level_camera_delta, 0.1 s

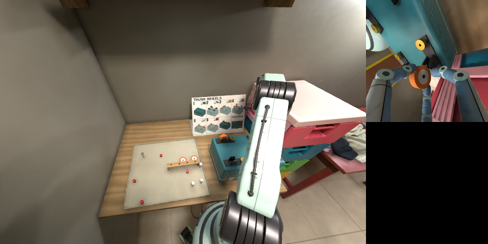R 468 523 504, 6 84 -54, 81 27 52, 41, tips 0 -33 146, 15 9 142, -30 17 147. Base. Camera 757, 0 69 72, 100 0 0

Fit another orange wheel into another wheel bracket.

R500505500500500500484t500512497i500500500m510485495 B500500500
